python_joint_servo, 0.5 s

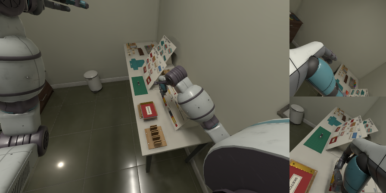R joints 17 34 -2 123 18 -93 32, 588 -359 209, 4 -2 -100, 96 -28 4, 4, tips 24 39 134, 27 72 136, 9 55 80. L joints 63 13 -18 118 26 -89 98, 717 19 692, 47 -83 -30, -86 -51 4, 119, tips 21 14 152, 30 -130 154, 6 -130 154. Torso joints 567. Base. Head -22 46. Camera 105 -30 748, 64 -26 -72, -38 -93 0
right.servo_j([0.304, 0.585, -0.042, 2.154, 0.314, -1.632, 0.553])
right.gripper.move(0.004)
right.move_thumb(0.024, 0.039, 0.134)
right.move_index(0.027, 0.072, 0.136)
right.move_middle(0.009, 0.055, 0.080)
left.servo_j([1.101, 0.234, -0.317, 2.066, 0.452, -1.558, 1.719])
left.gripper.move(0.119)
left.move_thumb(0.021, 0.014, 0.152)
left.move_index(0.030, -0.130, 0.154)
left.move_middle(0.006, -0.130, 0.154)
torso.move(0.567)
base.move(0.000, 0.000, 0.000)
head.move(-0.386, 0.803)

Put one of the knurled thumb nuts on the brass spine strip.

right.servo_j([0.300, 0.507, -0.136, 2.010, 0.201, -1.516, 0.587])
right.gripper.move(0.000)
right.move_thumb(0.025, 0.045, 0.131)
right.move_index(0.028, 0.067, 0.134)
right.move_middle(0.009, 0.055, 0.079)
left.servo_j([1.101, 0.234, -0.316, 2.066, 0.454, -1.557, 1.718])
head.move(-0.388, 0.803)
